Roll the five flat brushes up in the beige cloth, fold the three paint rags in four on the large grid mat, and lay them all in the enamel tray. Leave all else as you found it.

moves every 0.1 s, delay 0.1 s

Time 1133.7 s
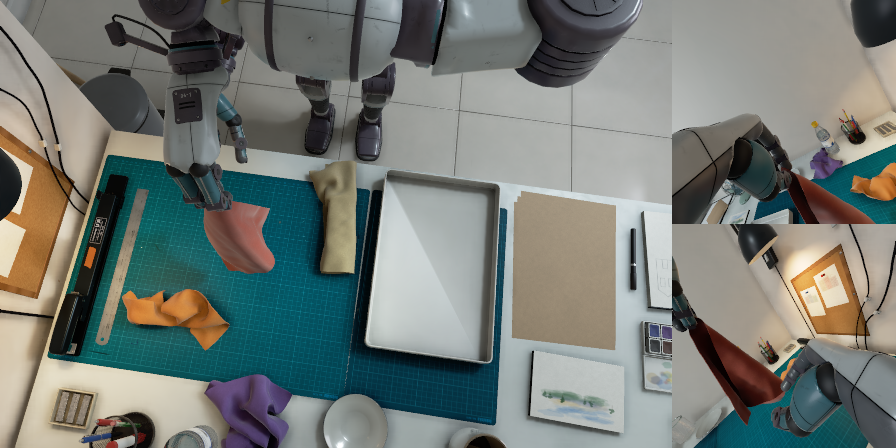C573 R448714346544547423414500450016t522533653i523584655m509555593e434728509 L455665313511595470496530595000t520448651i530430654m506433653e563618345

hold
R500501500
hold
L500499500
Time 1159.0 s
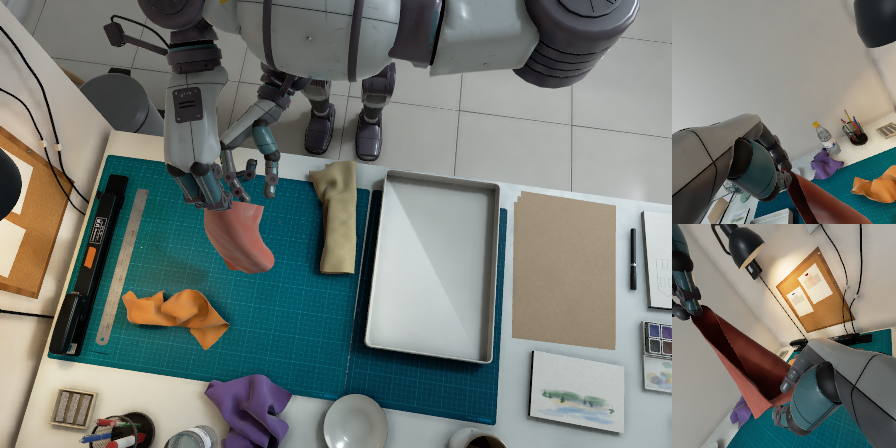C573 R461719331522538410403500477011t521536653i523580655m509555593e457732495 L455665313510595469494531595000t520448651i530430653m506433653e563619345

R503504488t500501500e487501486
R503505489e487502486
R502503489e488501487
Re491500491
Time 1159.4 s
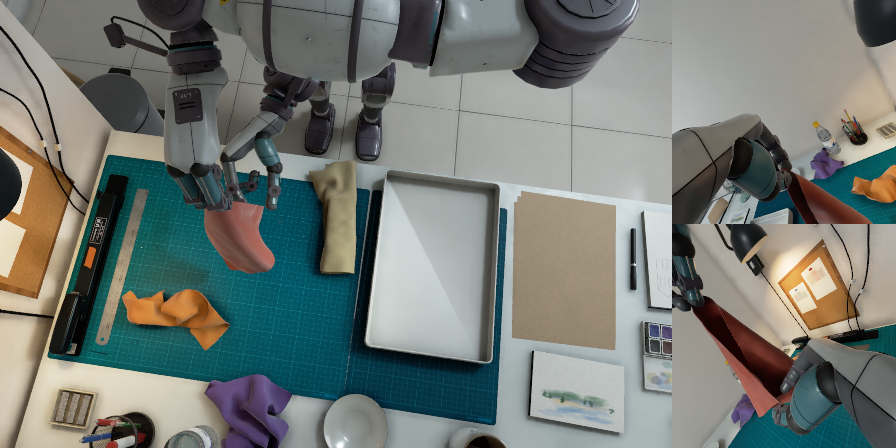C573 R462721326521537410403500477010t521537653i523580655m509555593e452733489 L454666313510595470494531595000t520448651i530430653m506433653e563619345

R501500497
hold
Rt500501500i500498500
Ri500497499
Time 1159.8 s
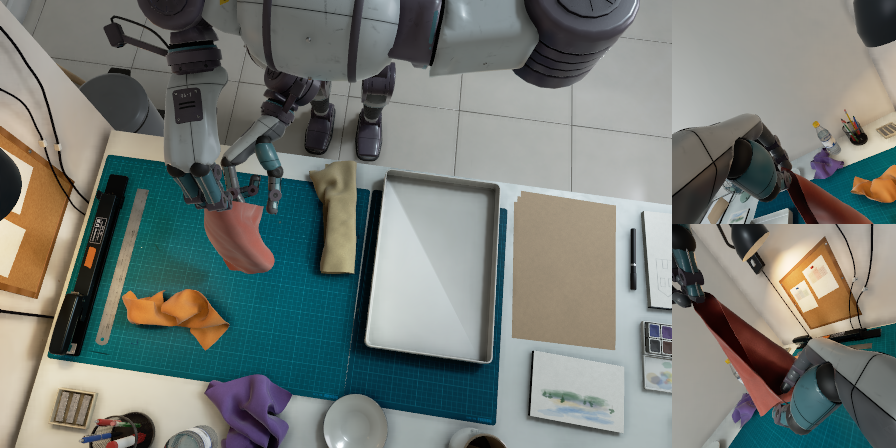C573 R463721325521538410403500477010t521537653i523580655m509555593e450733487 L454665313510595469494531595000t520448651i530430653m506433653e563619345

Rt500505499i501493498m500500498
Rt500501500i500499500m499500500
Rt500502500i500498500m500500499
Rt500499501i500503501m500500501
Rt500499500i500501500
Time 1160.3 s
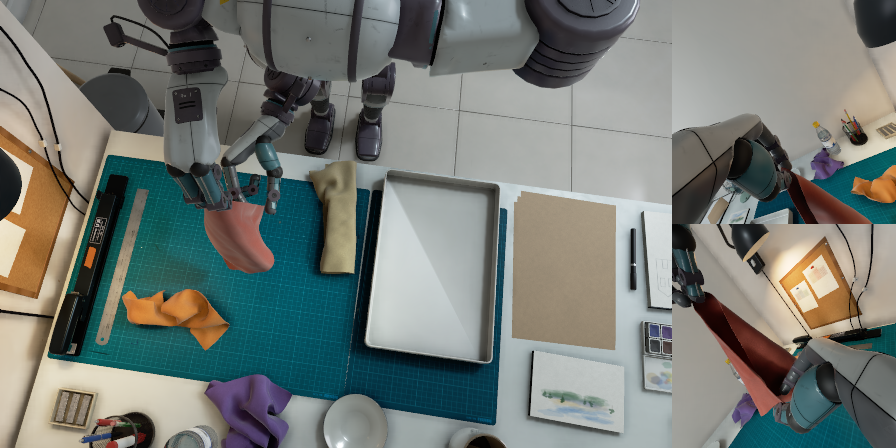C573 R463721325522538410403500477005t521539653i524575654m508555592e450733487 L454665313510595470494531595000t520448651i530430653m506433653e563619345

Rt500504499i500496499m500499500
Rt500502500i500499500m500500501
Rt500502500m500499500
Rt500505499i500497499m500500498
Rt500500501i500501500m500501500
Rt500501500i500499500m500501500
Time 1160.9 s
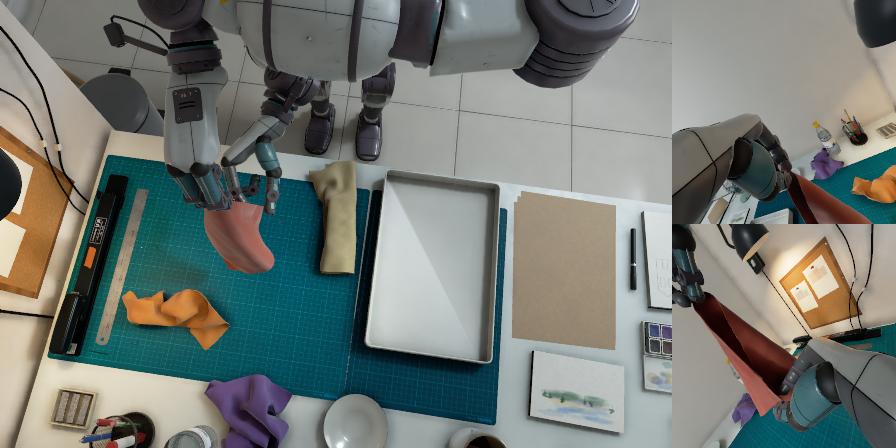C573 R463721325522538410403500477001t522542653i524574654m509554592e450733487 L455665313510595470494531595000t520448651i530430653m506433653e563619345

Rt500498501i500503501m500500501
Rt500501500
Rt500505499i500497499m500499499
Rt500501500i499500500m500500501
Rt500501500m500500501
Rt500503499i500498499m500500499
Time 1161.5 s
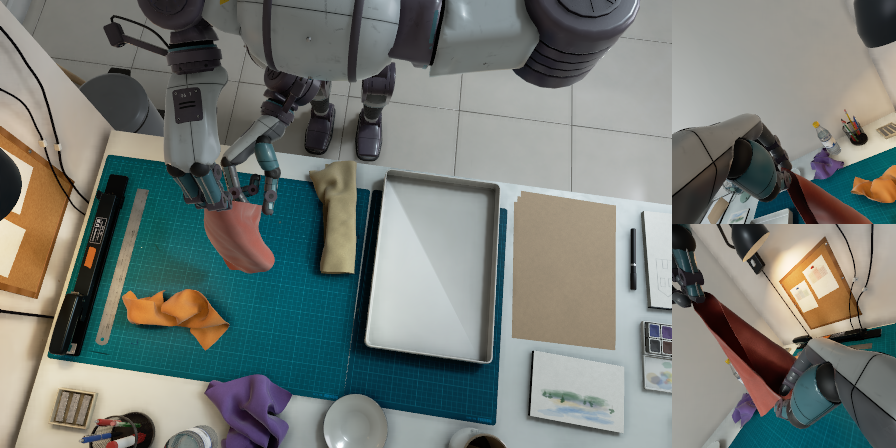C573 R463721325522538410403500477000t522545653i524574654m509554593e450733487 L455665313510595470494531595000t520448651i530430653m506433653e563619345

Rt500500501i500500501m499500500
Rt500500501i500497501m499500500
Rt500499501m500500501
Rt500504499i500497499m501500500
Rt501510498i501493498m501500497
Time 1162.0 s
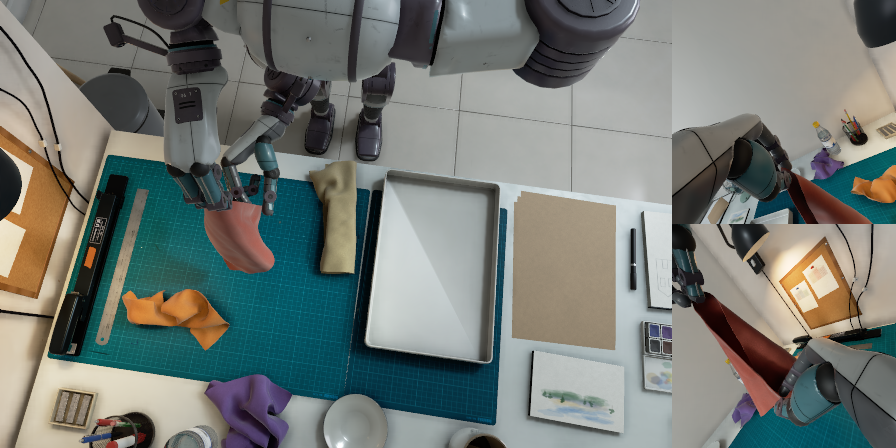C573 R463721325522538410403500477000t521545654i524572655m508554593e450733487 L455665313510595469494531595000t520448651i530430653m506433653e563619345

Rt500504500i501496500m500500501
Rt500503500m500500501
Rt500503499i500497499m500500501
Rt501509497i501492497m500500497
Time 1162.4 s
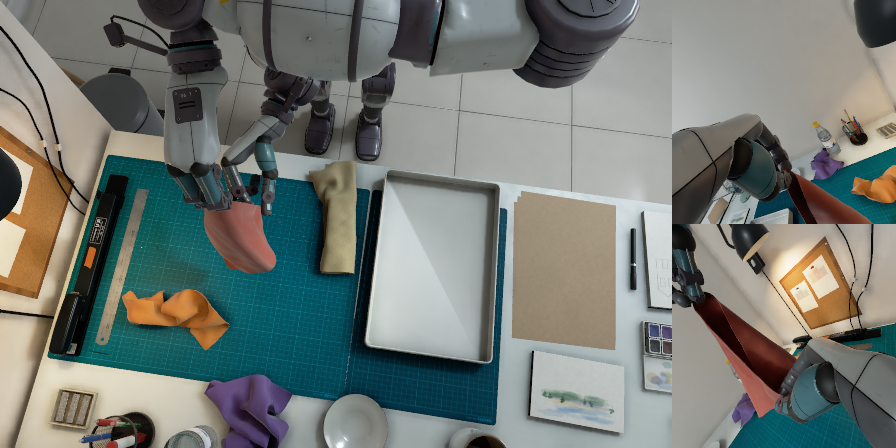C573 R463721325522538410403500477000t521548654i525569656m509554593e450733487 L455665313510595469494531595000t520448651i530430653m506433653e563619345

Rt501514496i502487496m500499496
Rt501514496m500500496
Ri502487496m500500496
Ri502487495m500500496
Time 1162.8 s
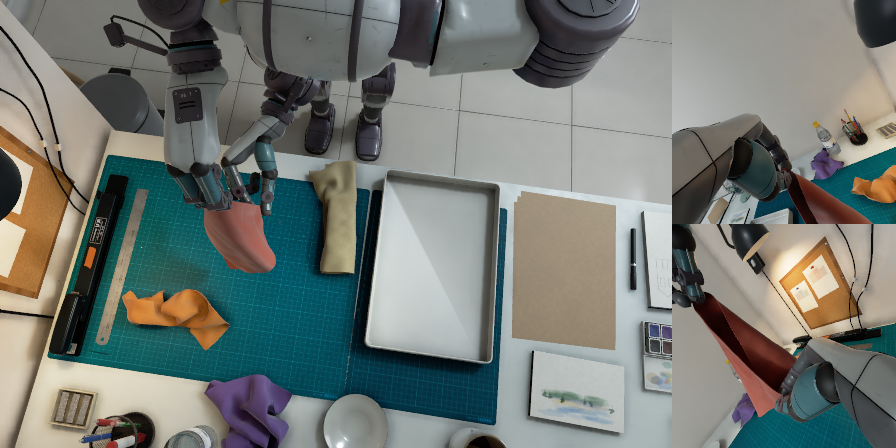C573 R463721325522538410403500477000t521549654i525569656m509554589e450733487 L455665313510595469494531595000t520448651i530430653m506433653e563619345

Rt501514495i502486495m500500496
Rm500500496
Rm500500496
Rm500500496
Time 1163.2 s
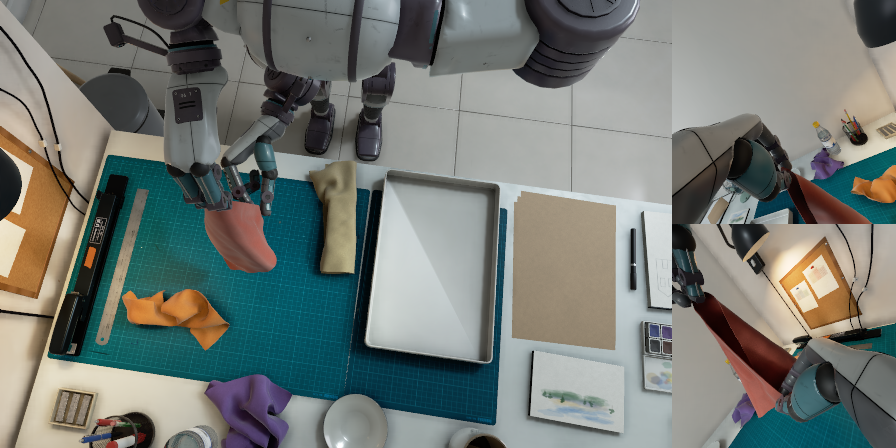C573 R463721325522538410403500477000t521549654i524569655m509554584e450733487 L455665313510595469494531595000t520448651i530430653m506433653e563619345

hold
Rm500501498
Rm500501498
Rm500502498
Rm500501499
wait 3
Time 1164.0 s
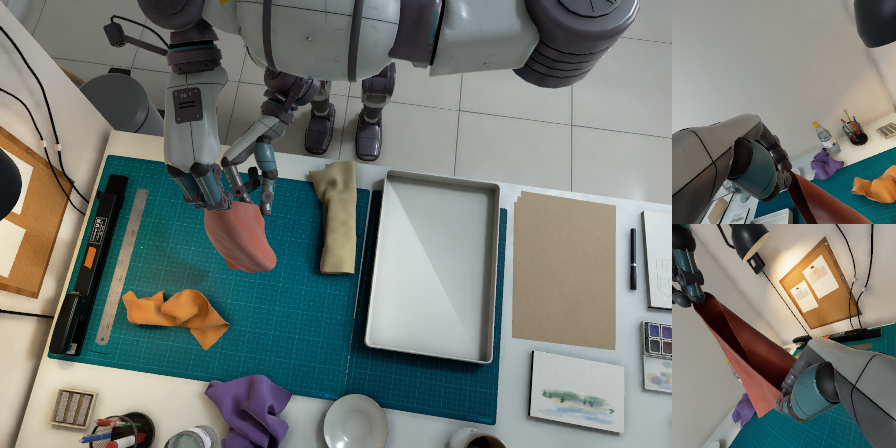C573 R463721325522538410403500477000t521549653i524569655m509556578e450733487 L455665313510595469494531595000t520448651i530430653m506433653e563619345

hold
hold
hold
hold
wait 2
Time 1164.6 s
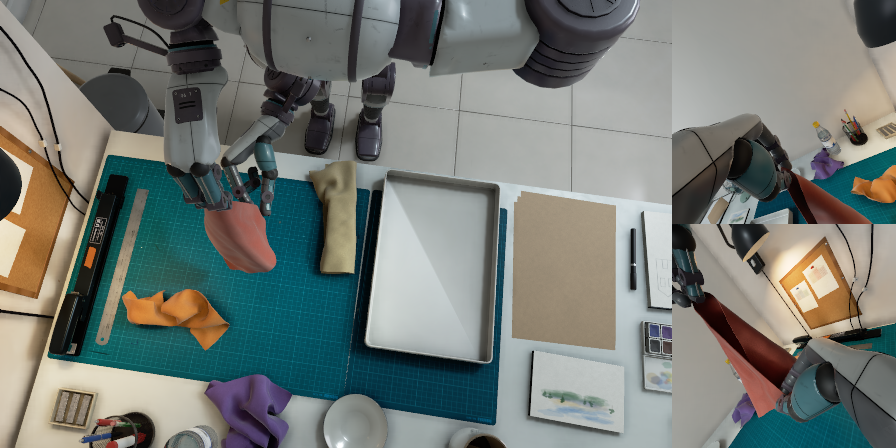C573 R463721325522538410403500477000t521549653i524569655m509556578e450733487 L455665313510595470494531595000t520448651i530430653m506433653e563619345

hold
hold
hold
hold
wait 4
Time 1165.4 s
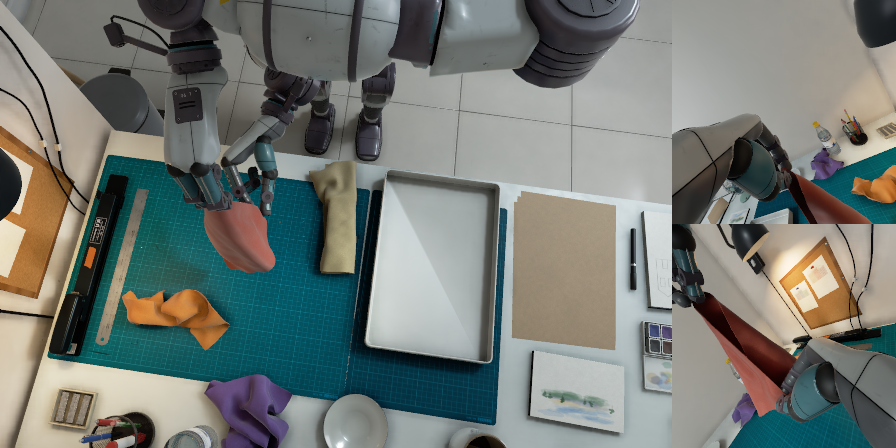C573 R463721325522538410403500477000t521549653i524569655m509556578e450733487 L455665313510595470494531595000t520448651i530430653m506433653e563619345

hold
hold
hold
hold
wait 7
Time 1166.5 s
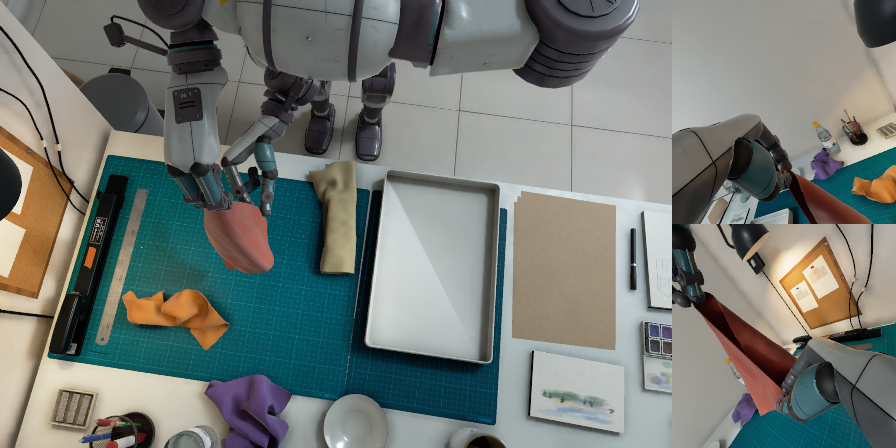C573 R463721325522538410403500477000t520549653i524569655m509556578e450733487 L455665313510595470494531595000t520448651i530430653m506433653e563619345

hold
hold
hold
hold
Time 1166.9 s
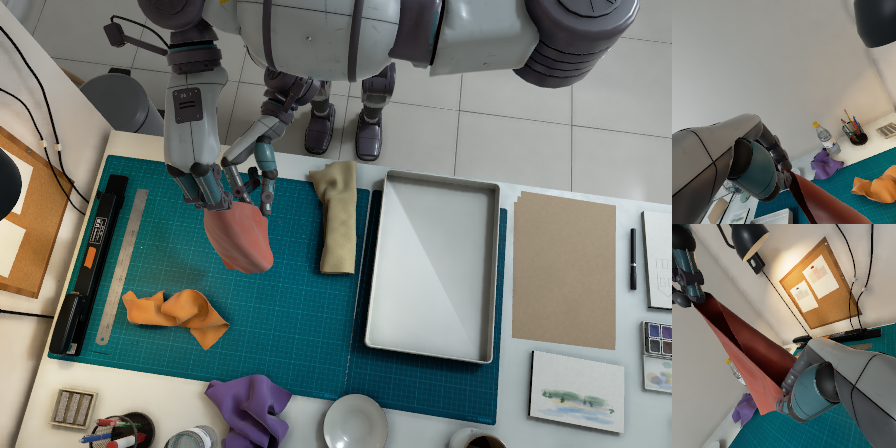C573 R463721325522538410403500477000t520549653i524569655m509556578e450733487 L455665313510595470494531595000t520448651i530430653m506433653e563619345

hold
hold
hold
hold
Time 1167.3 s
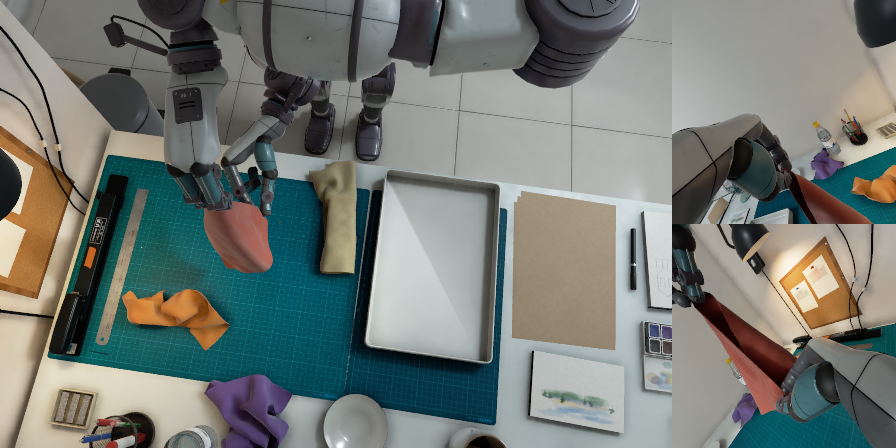C573 R463721325522538410403500477000t520550653i524569655m509556578e450733487 L455665313510595470494531595000t520448651i530430653m506433653e563619345

hold
hold
hold
hold
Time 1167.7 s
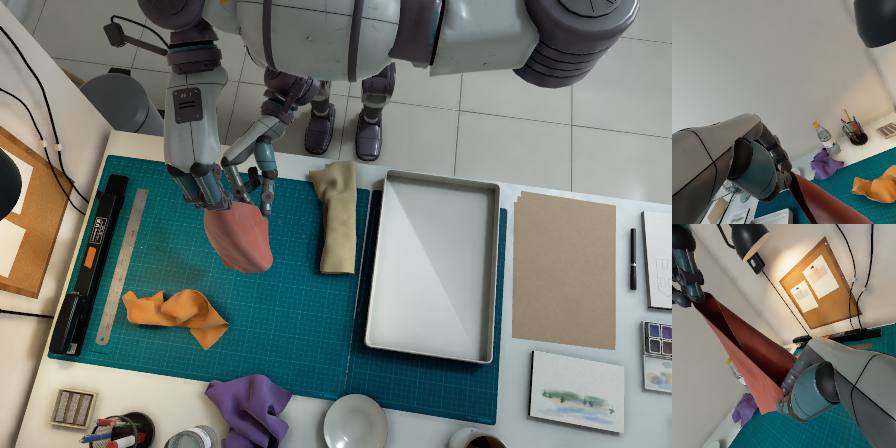C573 R463721325522538410403500477000t520550653i524569655m509556578e450733487 L455665313510595470494531595000t520448651i530430653m506433653e563619345

hold
hold
hold
hold
